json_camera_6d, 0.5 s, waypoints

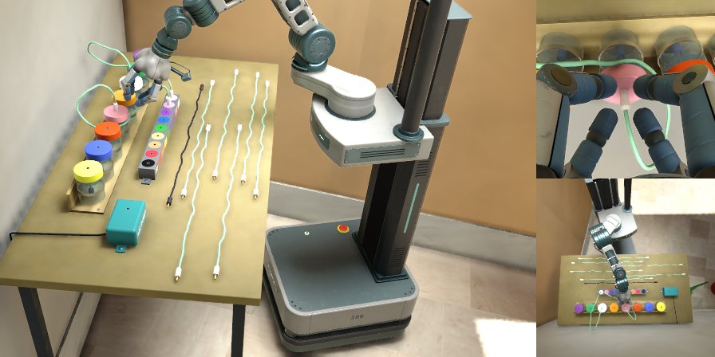R -384 -239 1727, -54 70 48, -62 5 -78, 29, tips 0 -24 157, 23 0 157, 0 24 158, -24 0 157. Base. Camera 1049, 6 -79 -61
{"arm": {"position": [-0.384, -0.239, 1.727], "rotation": [0.566, 0.716, -0.408, -0.625, 0.050, -0.779], "gripper": 0.029, "thumb": [0.000, -0.024, 0.157], "index": [0.023, 0.000, 0.157], "middle": [0.000, 0.024, 0.158], "ring": [-0.024, 0.000, 0.157]}, "base": [0.000, 0.000, 0.000]}

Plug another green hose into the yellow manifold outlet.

{"arm": {"position": [-0.261, -0.236, 1.715], "rotation": [0.287, 0.411, -0.865, -0.872, -0.261, -0.414], "gripper": 0.031, "thumb": [0.000, -0.025, 0.157], "index": [0.025, 0.000, 0.157], "middle": [0.000, 0.025, 0.158], "ring": [-0.025, 0.000, 0.158]}, "base": [0.000, 0.000, 0.000]}
